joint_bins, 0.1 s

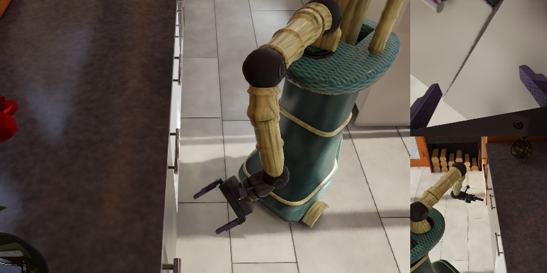R joints -9 77 19 101 51 -70 121, 633 83 235, 73 -43 -53, -7 -82 57, 110. Torso joints 668. Camera 1060 467 1218, -48 -46 -75, -69 72 1

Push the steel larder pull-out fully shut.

done
